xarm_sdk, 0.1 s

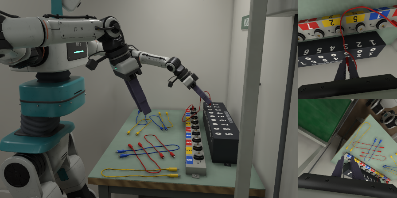R 438 -236 1031, 37 20 -91, -48 87 0, 26. L 687 349 924, 70 0 -71, 0 100 0, 11. Base. Camera 551 -1053 1251, -12 97 -22, 99 12 1
right.set_servo_cartesian([438.0, -235.8, 1031.0, -179.9, 25.1, -151.0])
right.set_gripper_position(175)
left.set_servo_cartesian([686.8, 348.7, 923.7, -179.9, 44.7, -179.9])
left.set_gripper_position(73)
base.move(0.0, 0.0, 0.0)

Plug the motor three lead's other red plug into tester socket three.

right.set_servo_cartesian([438.1, -235.9, 1031.2, -179.9, 25.1, -151.0])
left.set_servo_cartesian([687.1, 348.3, 924.5, -180.0, 44.6, -179.9])
left.set_gripper_position(0)
base.move(0.1, -0.1, 0.0)
